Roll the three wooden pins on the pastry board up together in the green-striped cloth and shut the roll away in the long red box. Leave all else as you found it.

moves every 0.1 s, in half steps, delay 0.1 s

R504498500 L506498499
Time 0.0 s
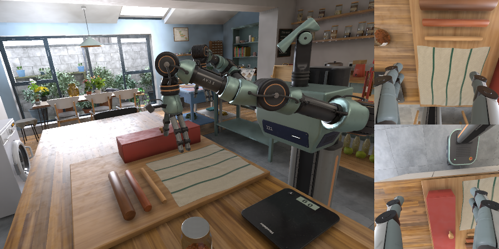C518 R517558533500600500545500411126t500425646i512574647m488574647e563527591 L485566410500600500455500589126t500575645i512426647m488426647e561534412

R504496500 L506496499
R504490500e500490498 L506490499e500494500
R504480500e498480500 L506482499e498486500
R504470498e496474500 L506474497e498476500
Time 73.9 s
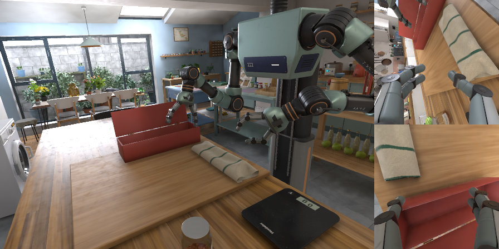C518 R489579494478594475410471467126t500428646i512571647m488571646e559570538 L547572425420552530552585491044t500531646i512470647m488470647e673545411

B489520510
B482534516
B477544521
B473551524
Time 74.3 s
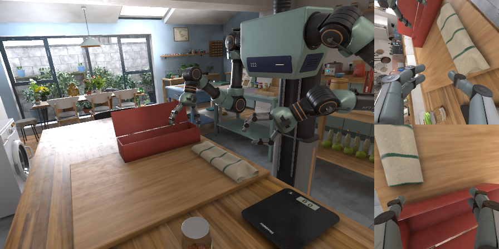C518 R495580487480594474411471464126t500428646i512571647m488571646e566570532 L554572421420553528553585492044t500531646i512470647m488470647e683545408

B472552525
R498500502 B473549524
B478540520
B484530515
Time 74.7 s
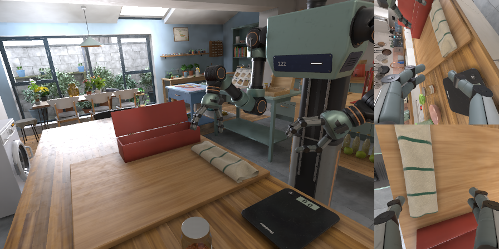C518 R520578463481594474414470458126t500428646i512571647m488571646e584570516 L584572401417552523552585496044t500531646i512470647m488470647e710545401

B491517509
hold
hold
hold
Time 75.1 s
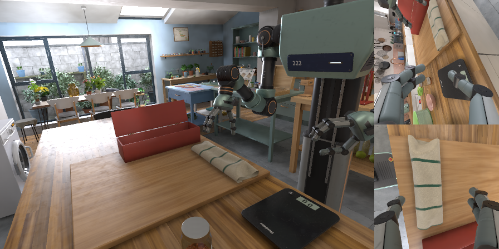C518 R529579456481594473416470455126t500428646i512571647m488571646e592570510 L596572396417552520552585498044t500531646i512470647m488470647e721546400

hold
hold
hold
hold
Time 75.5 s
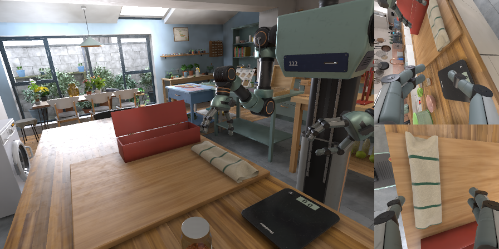C518 R527579457482594473415471455126t500428646i512571647m488571646e592570510 L593572397417552520553585498044t500531646i512470647m488470647e721545399

hold
hold
R498512502504502498500t500502500i500498500m500498500
R500526500509502495500t500504501i500497501m500496501
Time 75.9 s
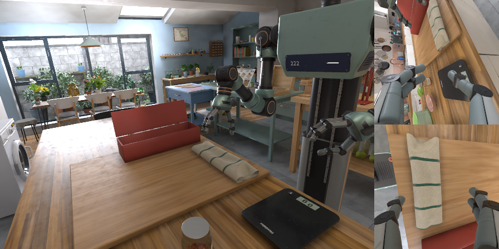C518 R528579456482594473415471455126t500428646i512571647m488571646e592570510 L594572396417552520553585498044t500531646i512470647m488470647e721545399

R502550498519504488500t500502500i500499500m500499500
R502570498526504483500t500505501i500496501m500496501
R500580498526504483500t500499499i500500499m500501500
R500578500522502483500i500501500
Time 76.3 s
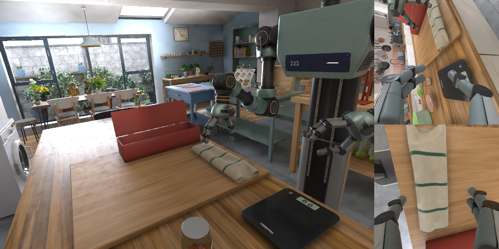C518 R528590456489598485412484454121t500431646i512569647m488568647e593569503 L594572396417552520553585498044t500531646i512470647m488470647e721545399

R500568502517502488500
R500556502511500491500i500501500
R500546502506500495500
R500534502
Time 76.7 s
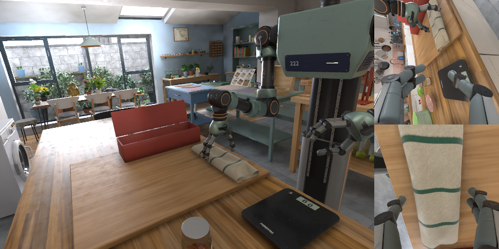C518 R528605456499600499411499454123t500430645i512570647m488569647e592568500 L594572396417552520553585498044t500531646i512470647m488470647e721545399

R502520502500500500500
hold
R500500502
Rt500506500i500495500m500496500
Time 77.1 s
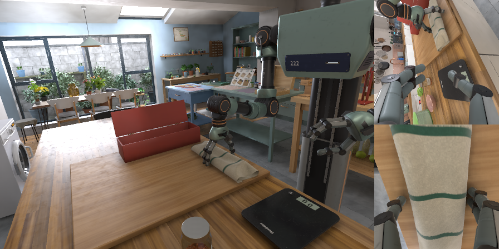C518 R528610456500600500411500454123t500429645i512569647m488569647e592568501 L594572396417552520553585498044t500531646i512470647m488470647e721545399

hold
Rm500496500
Rt500504500i500495500m500495500
Ri500495500m500495500
Rt500503500i500495500m500495500
Rt500503500i500494500m500495500
Rt500503500i500494500m500494500
Rt500504500i500494500m500494500
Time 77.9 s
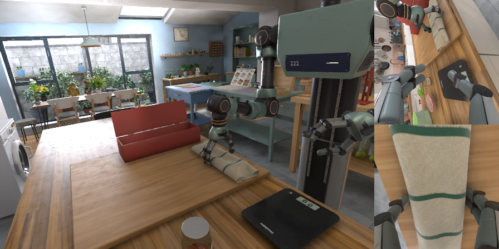C518 R528610456500600500411500454109t500436645i512562646m488563646e592568501 L594572396417552520553585498044t500531646i512470647m488470647e721545399

Ri500494500m500494500
Rt500504501i500493501m500494501
Ri500493501m500493501
Rt500504501i500493501
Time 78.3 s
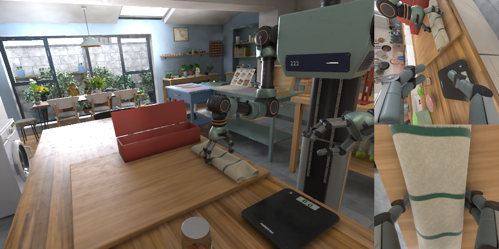C518 R528610456500600500411500454101t500439645i512556646m488558646e592568501 L594572396417552520553585498044t500531646i512470647m488470647e721545399

Rt500504500m500494500
Rt500504500i500495500m500495500
Rt500504500i500495500m500495500
Rt500504500i500495500m500494500
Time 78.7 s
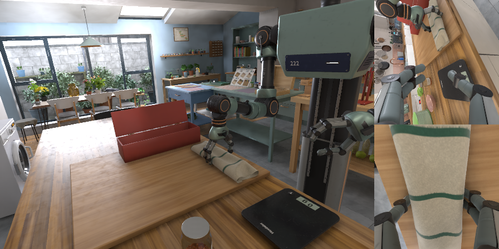C518 R528609456499600500411499454092t500443646i512552646m488552646e592568501 L594572396417552520553585498044t500531646i512470647m488470647e721545399

Rt500505500i500494500
Ri500494500m500494500
Rt500505500i500494500m500494500
Ri500494500m500494500
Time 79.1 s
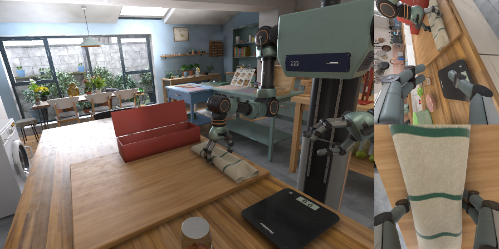C518 R528609456500600500411499454085t500447645i512548646m488549646e592568501 L594572396417552520553585498044t500531646i512470647m488470647e721545399

Rt500504500i500494501m500494501
Rt500504500i500494501m500494501
Rt500505500
Ri500495500m500495500
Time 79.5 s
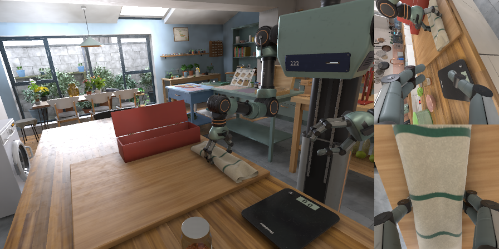C518 R528609456499600500411499454078t500450645i512545647m488545647e592568501 L594572396417552520553585498044t500531646i512470647m488470647e721545399

Rt500505500i500495500m500495500
hold
Rt500505500i500495500
Rt500501500m500499500
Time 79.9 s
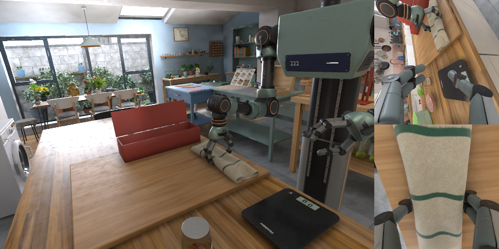C518 R528609456499600500411499454076t500452645i512544647m488545647e592568501 L594572396417552520553585498044t500531646i512470647m488470647e721545399

Rt500510500i500493500m500493500
Rt500520498i500485499m500485499
Rt500529495i500478497m500478497
hold
